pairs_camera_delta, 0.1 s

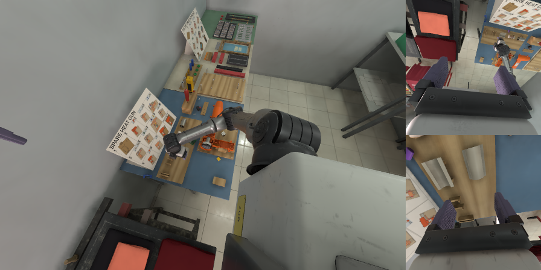R -148 117 811, 1 45 89, 95 26 -15, 79. L -328 48 195, 0 46 89, 26 -86 44, 94. Base. Head -75 63. Camera 1717, 0 -46 -89

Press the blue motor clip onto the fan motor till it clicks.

R: position x=-45 y=+25 z=-3 rotation rx=+0.0 ry=-0.2 rz=+0.7 | L: position x=+0 y=+0 z=+0 | base forward=+0 left=+0 turn_left=+0.0 | head pan=+0.1 tilt=-0.1
